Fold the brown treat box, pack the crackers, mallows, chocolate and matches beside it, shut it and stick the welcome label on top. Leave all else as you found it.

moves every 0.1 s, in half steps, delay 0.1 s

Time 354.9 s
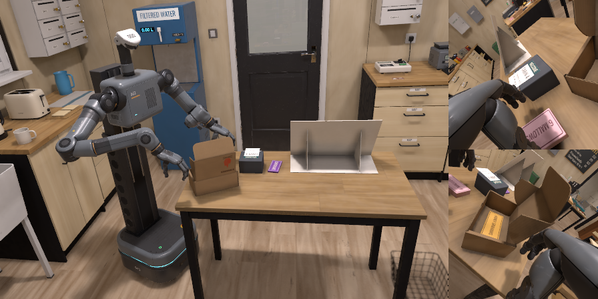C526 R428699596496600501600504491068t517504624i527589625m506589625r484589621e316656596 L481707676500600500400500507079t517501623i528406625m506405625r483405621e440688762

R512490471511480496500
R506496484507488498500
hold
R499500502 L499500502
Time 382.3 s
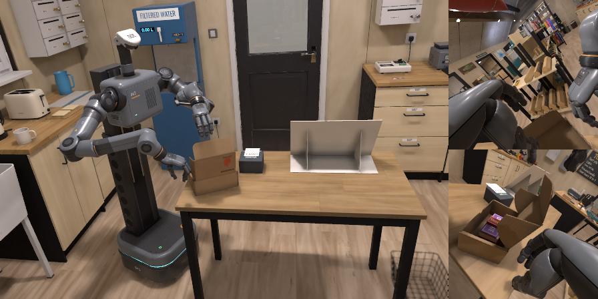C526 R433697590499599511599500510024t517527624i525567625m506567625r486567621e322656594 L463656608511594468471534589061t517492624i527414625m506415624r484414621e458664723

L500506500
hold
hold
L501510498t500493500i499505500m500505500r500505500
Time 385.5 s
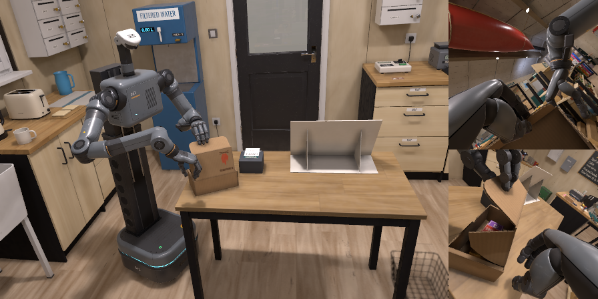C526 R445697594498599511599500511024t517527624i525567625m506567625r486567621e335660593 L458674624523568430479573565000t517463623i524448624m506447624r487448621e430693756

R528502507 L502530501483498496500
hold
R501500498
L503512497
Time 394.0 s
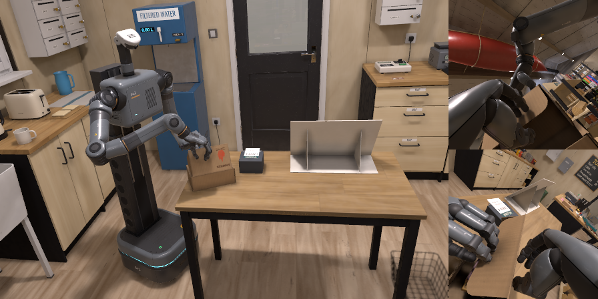C526 R456690621500600501600500506024t516527623i525567624m506567625r486567621e347664596 L453698641524544414488590543031t517477624i526429625m506429625r485430621e399698769

L500506503504500501500
Rt501499501i500499501 Li500502499m500499500
Li500503499
Rt502499501 L501500498
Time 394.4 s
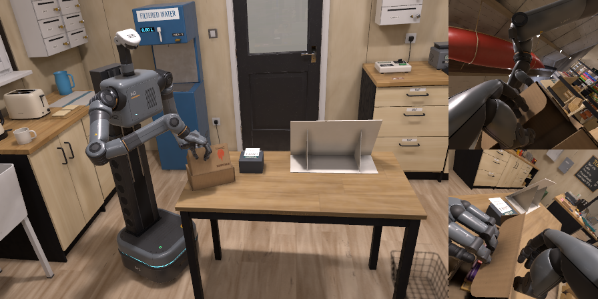C526 R456691622500600499600500506024t516527623i525567625m506567625r486567621e347664596 L453699642524547415487588545030t517477624i526429625m506431624r485430621e400698771

Lt500503500i500499500m500496501r500497500
L499500502504498501500t500509500i501492500m500491500r499491500
Ri500500499 L497502503509498502500t500514500i502484500m500490500r499489500
L496502505510500503500t500517500i502476499m500482500r499487500
L498500506510500503500t500516500i503473498m500481500r499485500
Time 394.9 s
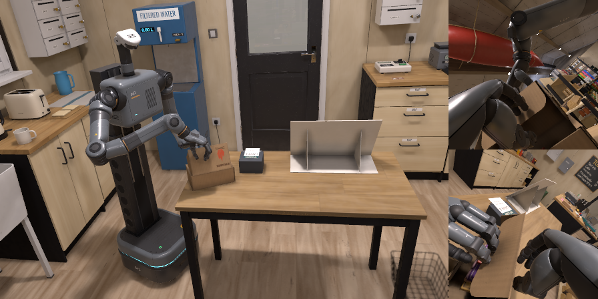C526 R456691622500600499600500506024t516527624i525567625m506567625r486567621e347664596 L452699642524549416486587547039t517481624i526427624m506425624r485425621e400697772

Rt503499500 L498502506513500503500t500511500i502478498m500486500r499487500
L498502506515500504500i500495500m500489500
L498504506515500504500t500506499i499506501m500492500
Rt503499500 L498504506513500503500t500506499i499509502
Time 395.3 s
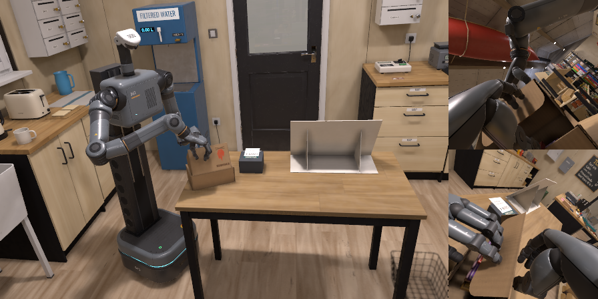C526 R456691622500600499600500506024t516527624i525567624m506567625r486567621e347664596 L452700644523558422484582556077t517495624i529397623m506407624r483407622e403696776

L499502504509500502500t500502499
L499504504i500503501m500499501
L500506503504502501500
Rt503499500 L500506503t500500501m500502501
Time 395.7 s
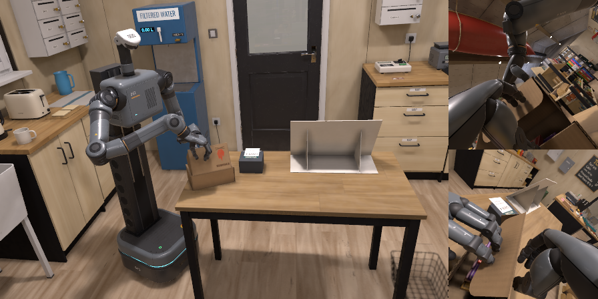C526 R456691622500600499600500506024t516526623i525567624m506567625r486567621e347664596 L451700646522563425483578560080t517501623i528406625m506402624r483406621e406695778

L500506503503500503500m500504501
L499506502m500505501
L499508502500500500500t500499500m500505500
R500500500 L499510502496500499500m500505500
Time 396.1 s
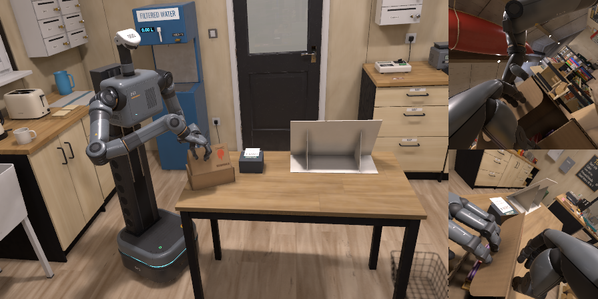C526 R456692623500600500600500506024t517526623i525567624m506567625r486567621e347664596 L451701647521564426482577562079t517501624i528407625m506403625r483406621e407695779

Rt502499501 L500508503494500498500
L500508500491500498500m500503500
L502510494483500496500
L504510493477500494500
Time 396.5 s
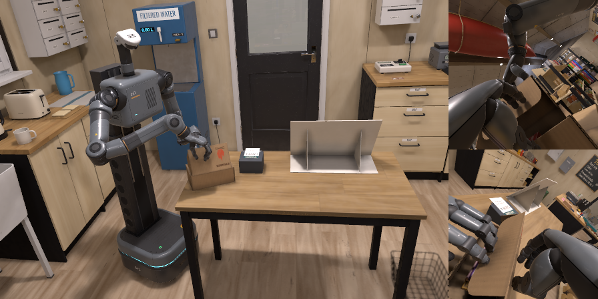C526 R456691623500600500600500506024t517526624i525567624m506567625r486567621e347664596 L451703647522560423483580558077t517500624i528407625m506406625r483406621e403695778

L502508494484500494500
hold
Rt501499500 Lm500500501
hold
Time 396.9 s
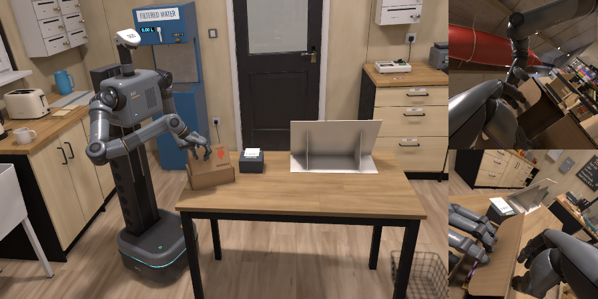C526 R456691623500600500600500506024t518526624i525567624m506567625r486567621e347664596 L451704646524550417486587548076t517500624i528407625m506408624r483406621e397697774

R499502502 Lt500498500i500502500m500504500r500502500
R496504507 L500502500498500499500t500492500i499507500m500509500r501507500
R496508515 L500506503496500499500t500488500i499511500m500512500r501511500
R494510516 L501508506496502499500t500489500i499511500m500512500r501511500
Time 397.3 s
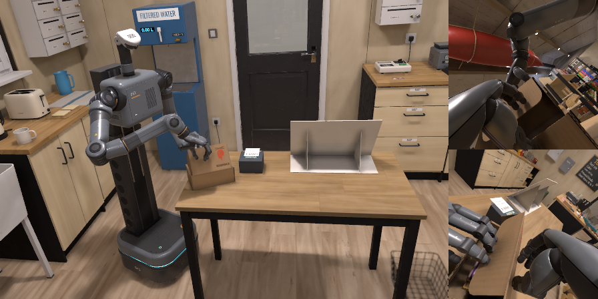C526 R455692623500600500600500506024t517527624i525567624m506567625r486567621e347664596 L451704646524549416487587547068t517496624i527411625m506412625r484410621e397697774

R496510515 L501506506496502499500t500490500i499510500m500505500r501509500
R498508512 L499504504493500499500t500497500i500504500m500504500
R497508510 L499506504493498499500t500497500i500503500
R497510510 L500506503494500498500t500501500m500501500
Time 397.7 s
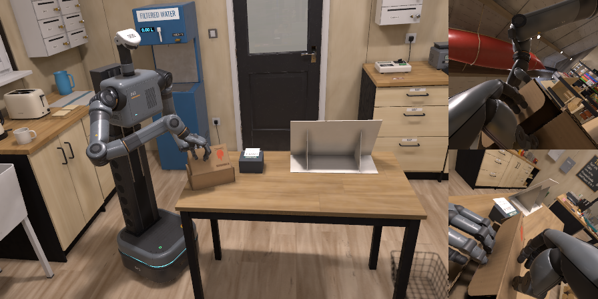C526 R455693626500600499600500506024t517527623i525567624m506567625r486567621e347666597 L451706647524545414488589543050t517487624i526421625m506421625r485421621e396697775

R497512510 L500504503496500499500t500494499i500505499m500502499
R497512510t502497500 L500504503496500499500t501487498i499507499m500504499
R498512509t502497501 L499506504493500499500t500498500i500498500m500499500e486502491
R498510509 Li500495501m500498501
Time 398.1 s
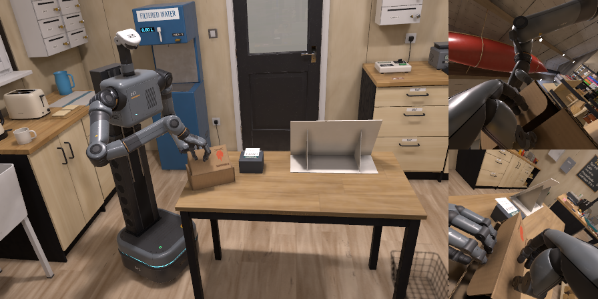C526 R454695628500600499600500506024t517527623i525567624m506567625r486567621e346667597 L451707648525541412489591540037t517480623i526428624m506424624r485421621e394697774

R498508506 L500502500497500500500i501492501
L498500499498500499500
Li501494500
hold
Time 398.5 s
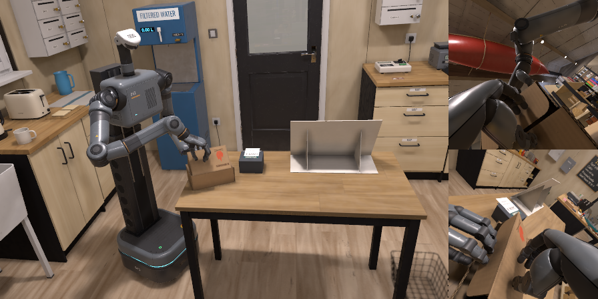C526 R454696628500600499600500506024t516527624i525567624m506567625r486567621e346667598 L451707649525539411490592538045t517484624i526422625m506422625r485421621e393697773

R500500500500500500500 L500500500
hold
Li500498501
Rt502497500 Li500499501
Li500500501
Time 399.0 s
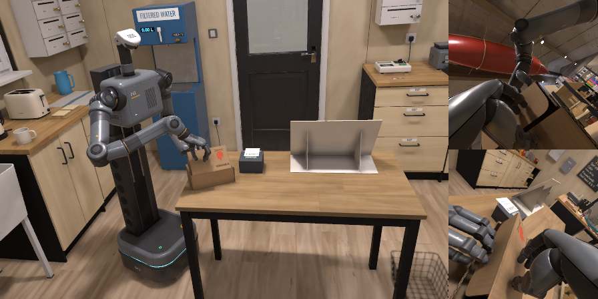C526 R454695628500600499600500506024t517527624i525567624m506567625r486567621e346667598 L451707649525539411490592537047t517484624i527419625m506422625r485421621e392697773

R499504504 L500502497502500501500
R495512512 L499508502510500503500i500501500
R495518519503500500500 L496512505517500504500
R495518519 L496514507522500505500
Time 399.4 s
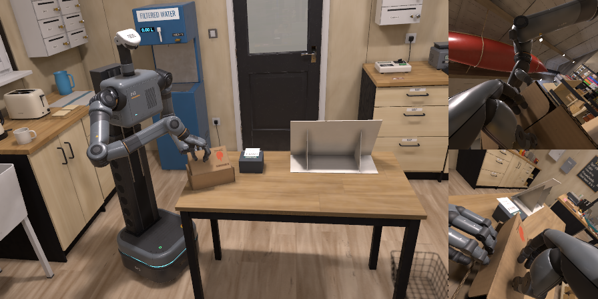C526 R454697629500600499600500506024t516526623i525567624m506567625r486567621e346667598 L450709650524543413488590542046t517484624i526422625m506422625r485421621e393697774

R496518517 L497512510520500507500i500498500
R496518515 L497510510522500505500i500497500
R495518512t503499501 L498508509522500505500
Ri500501501 L499504504i500496500
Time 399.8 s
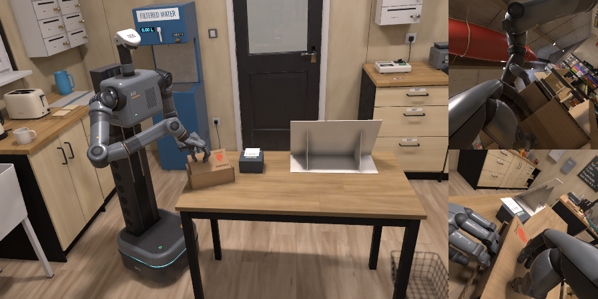C526 R453700632500600500600500507025t516525623i525567624m506567625r486567621e346669599 L450712652522558421485582556045t517484624i526424625m506423625r485421621e396695780

Lm500499500
Li500496500m500498500
Rt503499500
R500506503 L498496506t500496500i500502500m500504500r500504499
R499508504500502500500t503500500 L490488534t500490500i499509500m500509500r501510499
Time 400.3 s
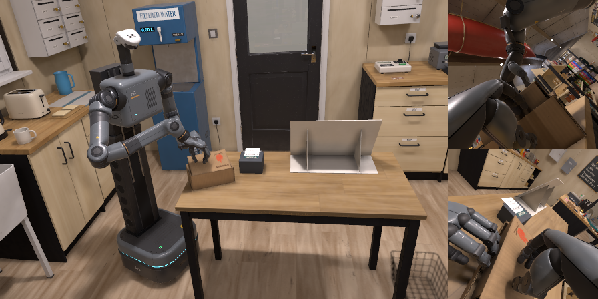C526 R453700633500600500600500507025t517526624i525567625m506567625r486567621e345670599 L449712653522560423484580558044t517484624i526424624m506424624r485421621e398694781

R498512506i500501500 L495478559t500498500i500501500m500501500r501507500
R498516509500502500500 L525472567499504502500t500493499i500504500m500501500r501507500
R497522510i500500499 L556470557497508500500t500501500m500501500r500502500
R499528507 L586474535497508500500t500496500i500505500m500505500r500504500
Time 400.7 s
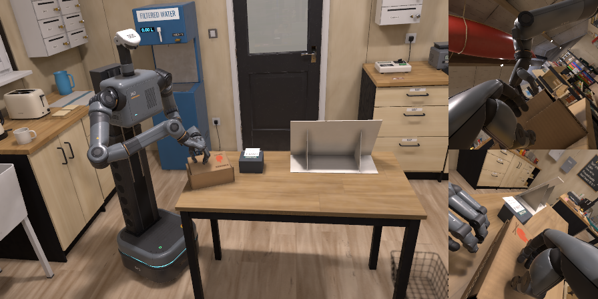C526 R452702634500600500600500506025t519526624i525568625m506567625r486567621e345671600 L450708663521560423484580558035t517479624i526428625m506427625r485430621e398689792

R501532506 L601478519497508500500t500497500i500505500m500505500
R500530503t500501500 L605478515497510500500t500496500m500504500
R499526502 L604476516496510499500t500497500m500501500
R500518500t499501500 L603476523496512499500t500501500m500501500
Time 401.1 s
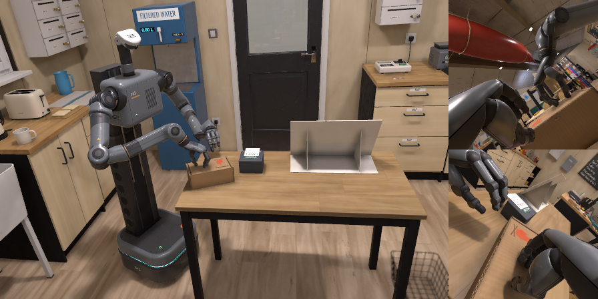C526 R452707635500600500600500505025t519525624i525567624m506567625r486567621e344673602 L468703669516558420488581557027t517475623i525433625m506432625r486433621e419682796

R498520499 L600480534496514499500t500499500i500501500m500501500
R500522497 L590486552494516501500t500493498i500504499m500503499
Rt500501500 L577494570492518501500t500499500i500499500m500501500
L572506576493520499500i500499500
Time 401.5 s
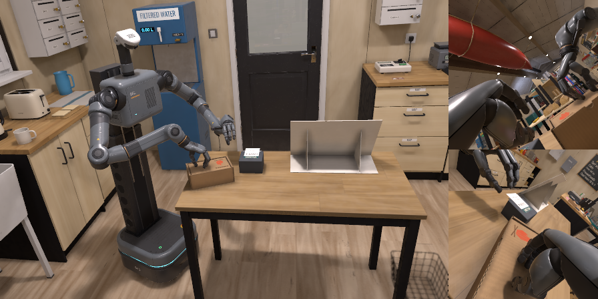C526 R452708636500600500600500506025t517526624i525567624m506567624r486567621e344673602 L491697678506555417495584554022t517473623i525435624m506434625r486433621e436672796

L576516571493522499500t500502501
L588522557494520501500
L590526542494516501500
Rt500502500 L574532520497512500500
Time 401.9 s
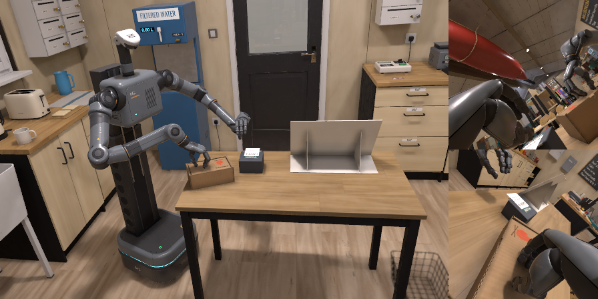C526 R452708636500600500600500506025t517526623i525567624m506567624r486567621e344673602 L505698692495550414503587550022t517473623i525434624m506434625r486433621e447667791

L557536506499510502500
Rm500501501 L549538497499508502500e543504395
L532542480500506500500e530506395
L511544465e514516405
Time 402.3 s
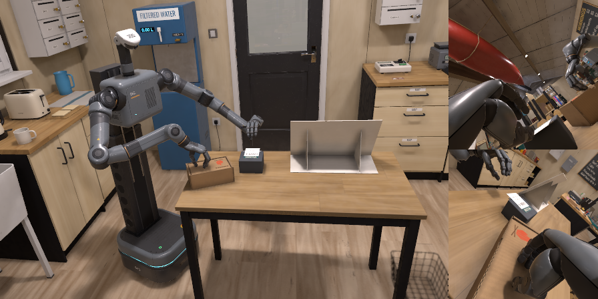C526 R452708636500600500600500506025t517526623i525567624m506567624r486567621e344673602 L520705698486547413507588546022t517472624i525434624m506434625r486433621e458668771

L500534469e500514440
Le500504479
Rt499503500m500502501
L503504497500500500500
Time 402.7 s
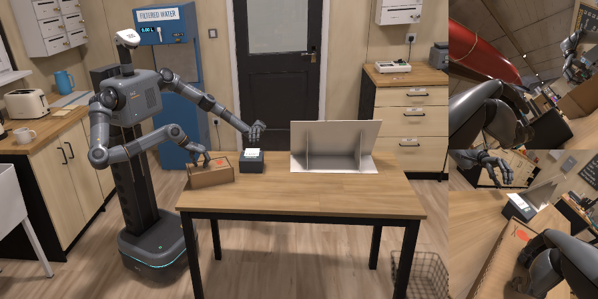C526 R452708636500600500600500506025t517526623i525567624m506567624r486567621e344673602 L521711693485547413508588546022t517472624i525434624m506434625r486433621e459670757

L503504497
hold
hold
hold
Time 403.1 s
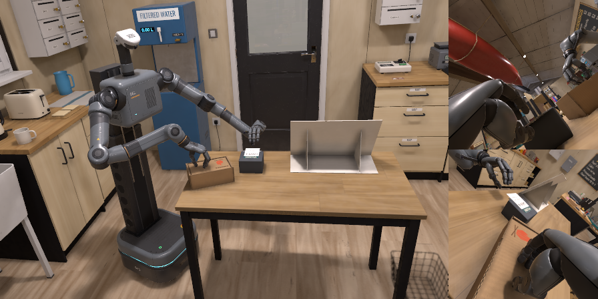C526 R452708636500600500600500506025t517526624i525567624m506567624r486567621e344673602 L521711693485547413508588546022t517472624i525434624m506434625r486433621e459671756

R502522491 L501504483
R506522487 L500506469
R509520479t500503500 L498506459
R512520473 L499506455
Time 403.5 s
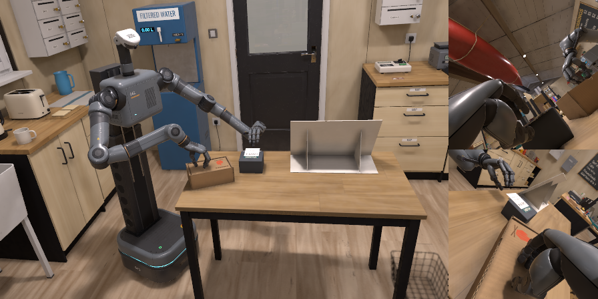C526 R452708635500600500600500506026t518525624i525567624m506567624r486567621e344673602 L521711689485547413508588546022t517472624i525434624m506434625r486433621e459671755

R514522467 L497506451
R514522465t496506499 L496504452
R511522468t495506499 L498504462
R509522471t494506499m500503501 L501504474
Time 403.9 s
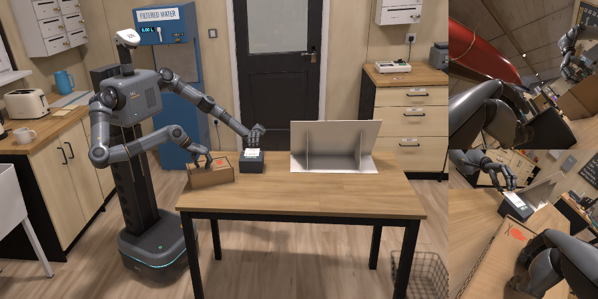C526 R455708631500600501600500506025t521525624i525567624m506566624r486567621e346672601 L519712680485547413508588546022t517472624i525434624m506434625r486433621e459671751

R506522477t493505499 L503504484
Rt493505499 L504504493
Rt493504499
Rt493503499
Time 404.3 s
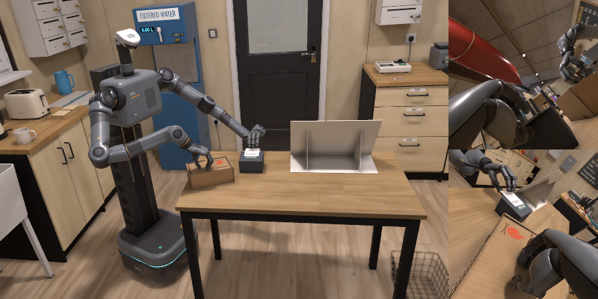C526 R456708630500600501600500506022t518529623i525567624m506567624r486567621e346671601 L519712677485547413508588546022t517472624i525434624m506434625r486433621e459671749

Rm500503502
Rt495501500
Rt496500500 Lt500495500i500504500m500505500r500505500
Rt497499500m500504502
Rt497498500 Lt500495500i500504500m500505500r500505500
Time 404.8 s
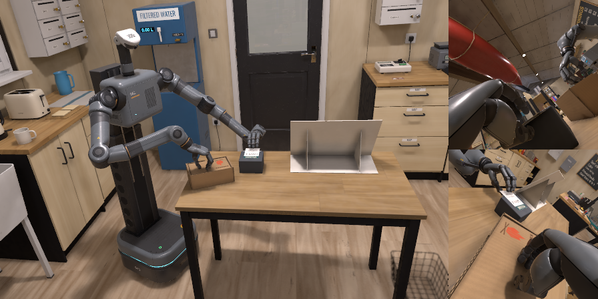C526 R456708629501600500600499506021t515530623i525567624m506566624r486567621e346671601 L519712677485547413508588546018t517470624i525435624m506436625r486436621e459671749

Rt498498500 Lt500495500i500504500m500505500r500505500
Rt498497501 Lt500496500i500504500m500505500r500505500
Rt499497501m500505502 Lt500496500i500504500m500505500r500505500
Rt499496501 Lt500496500i500504500m500505500r500505500
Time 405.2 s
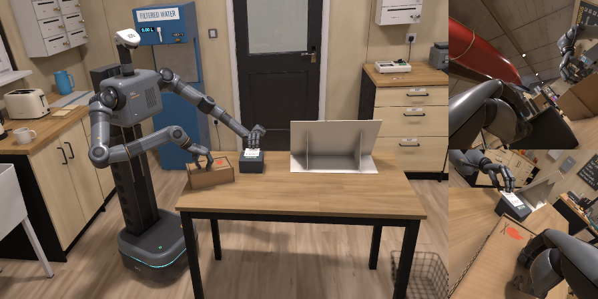C526 R456708629501600500600499506021t515529623i525567624m506566624r486567621e346671601 L519712677485547413508588546007t517465624i525440624m506442625r486442621e459671749

Lt500496500i500504500m500505500r500505500
Rt499495501m500505502 Lt500495500i500505500m500502500r500505500
Lt500495500i500505500m500500499
Rt499494501m500506502 Lt500497499i500501500m500503499r500504500
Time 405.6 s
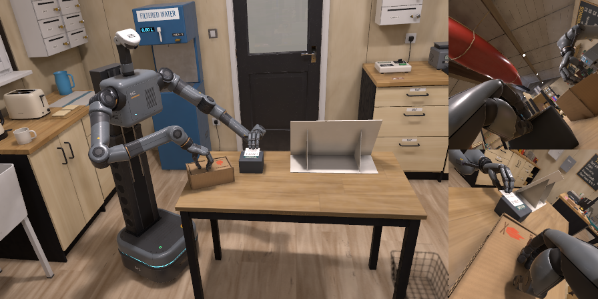C526 R456708629501600500600499506021t516529623i525567624m506566624r486567621e346671601 L519712678485547413508588546001t517463624i524445625m506445626r487447621e459671750

Lt501488496i500505498m500506498r500503499
Rt499493501 Lt502479491i499510495m500509496r500505498
Rt499493501 Lt503472488i499513494m500509496r500506497
R498518493t499492501 L503504500t503474488m500509495
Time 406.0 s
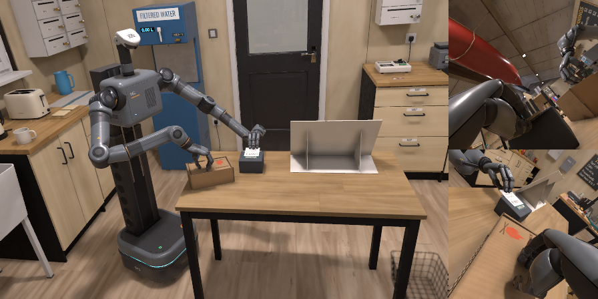C526 R456708629501600500600499506022t516529623i525567624m506567624r486567621e346671601 L519712677486546413508589546000t517460623i524446624m506446625r487448622e459671750

R498510496 L506504508m500510496
R495498496 L509500520t504476489m500510495
R495484496t500493501 L512492536
R493462496500504500500t501500500 L517476561
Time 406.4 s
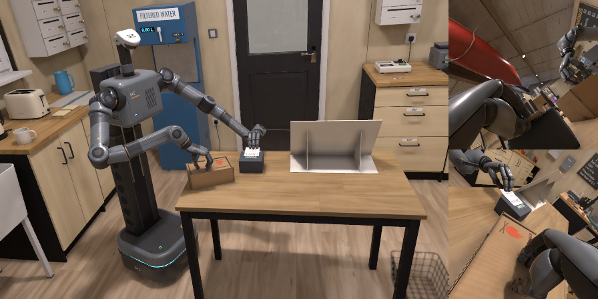C526 R455707628500600500600500505031t515522624i525567624m506571626r486567621e346671601 L520711678485546413508589546000t517459623i524447624m506446625r487448621e459671751

R485438496500510500500t501504499m500498499 L518456585502498501500i499513494
R473436488499516502500t501505499m500496498 L514438587500498500500t504479490r500502499
R461454475500524503500m500496498 L509424570
R453468466500528503500m500497499 L498420540
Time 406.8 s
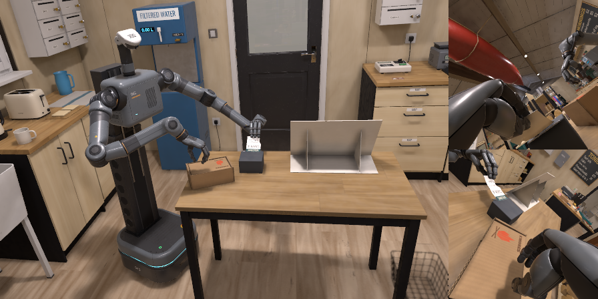C526 R451696627500600500600500496027t517525623i525567624m506569625r486567621e344668598 L523700696487547413507588547000t516457622i524446624m506447625r487453619e460667769

R450474463500528503500 L477424509500496500500e486456585
R456476468500526503500 L454444477500492500500
R464478478500522503500 L434472451499490502500
R477486486499514502500 L424492434499488502500
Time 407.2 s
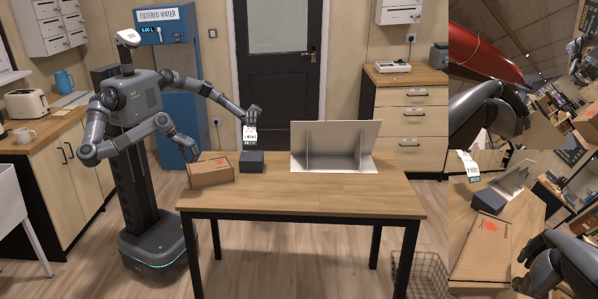C526 R441690619498600501597502476025t517526623i525567624m506567624r486567621e336666597 L517686695490548413506588548000t516457622i524446624m506447625r487453619e456658787

L421498429498486499500
R500500497 L421498429498488499500
R500500500500500500500 L423496430499488502500
R500500500 L424496429499488502500
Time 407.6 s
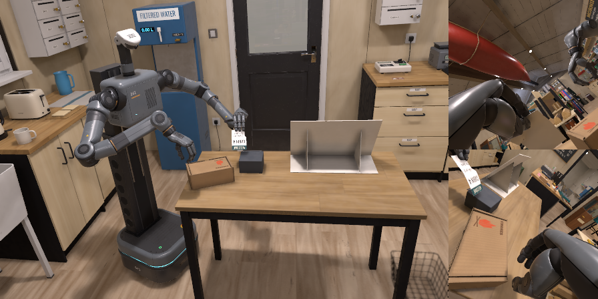C526 R439689618498600501596502472025t517526623i525567624m506567624r486567621e334665597 L500686679498548412501588548000t516457622i524446624m506447625r487453619e448661794

L422498427500488500500
L422498427500486500500
L423496430498486499500
L424496432498488499500
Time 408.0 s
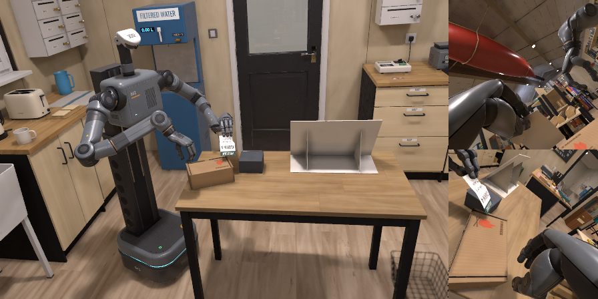C526 R439689618498600501596502472025t517526623i525567624m506567624r486567621e334665597 L484685663507547412496588547000t516457622i524446624m506447625r487453619e440672793

L423496430500488500500t504479491i499514494m500510495
L424498429500488500500
L422498427500488500500
L429496435500488500500
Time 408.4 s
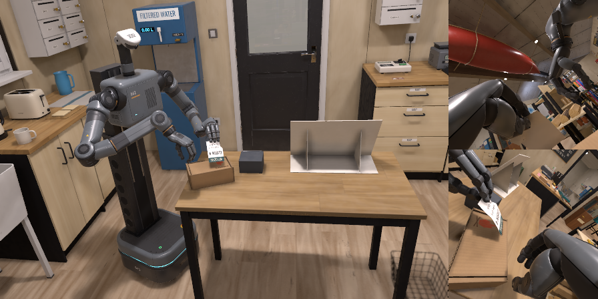C526 R439689618498600501596502472025t517526623i525567624m506567624r486567621e334665597 L468685648515547413492588546000t517458623i524446624m506447625r487453619e427687783

L441496448500490500500
L463498466500494500500
L486500486
hold
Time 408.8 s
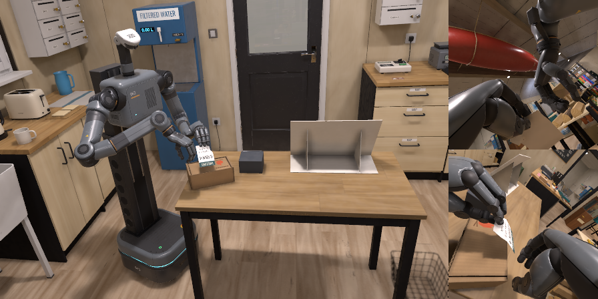C526 R439689618498600501596502472025t517526623i525567624m506567624r486567621e334665597 L457684638521547414489588546000t517458623i524446624m506447625r487453619e413696771

hold
hold
L494518501500498497500
R503500503 L489536501500494497500
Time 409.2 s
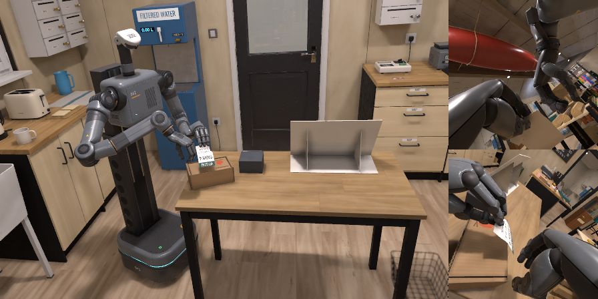C526 R439689618498600501596502472025t517526623i525567624m506567624r486567621e334665597 L457685638521547414489588546000t517458623i524446624m506447625r487453619e412696770

R525504513500494500500 L489548507
R550506524500488500500 L493550512498498499500
R568508534500484500500 L496552520494498498500
R573514537500482500500 L496550523487500497500
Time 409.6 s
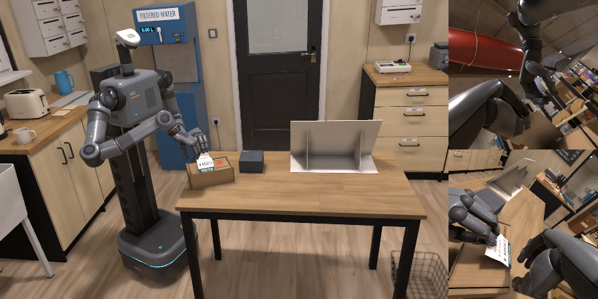C526 R445689620498600501597502476025t517526623i525567624m506567624r486567621e340666597 L455694639524547415489589545000t517458623i524446624m506447625r487453619e405698770

R564528533500484500500 L497540519483500496500
R551544527501486498500 L498526512483500496500
R528564516 L496514505490500497500t505480491i499515493
R508574506
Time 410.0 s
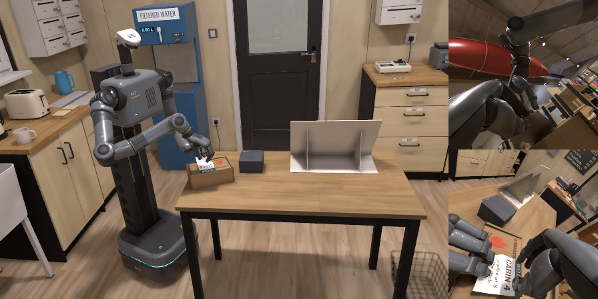C526 R459697628497600500599503489025t517526623i525567624m506567624r486567621e353669600 L455703643526535410492594534000t517458623i524446624m506447625r487453619e400698770

R497560503 L500500500
R497536500
R497518500
Rt500500501
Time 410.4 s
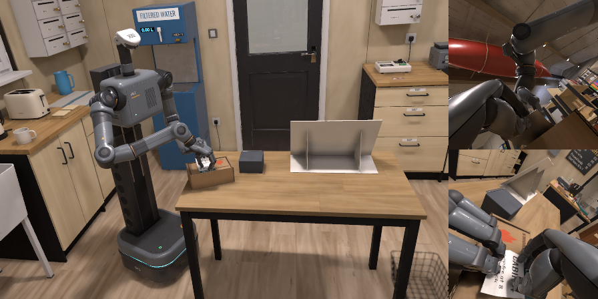C526 R460707629498600501599502489024t516527623i525567624m506567624r486567621e351672603 L454703643526535410492594534000t517458623i524447624m506447625r487453619e399698770

hold
R498512499
Rt501499501
R498514499
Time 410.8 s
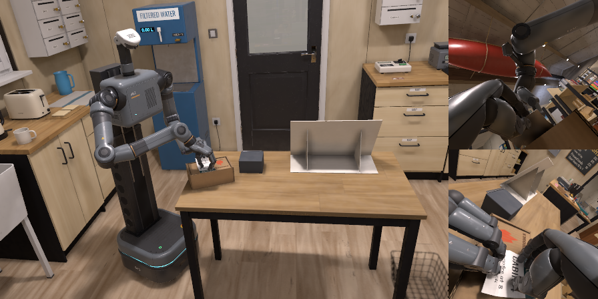C526 R460707629498600501599502489024t516527623i525567624m506567624r486567621e351672603 L454703643526535410492594534000t517458623i524447624m506447625r487453619e400698770

R498516499
R498518499
hold
Rt501499500
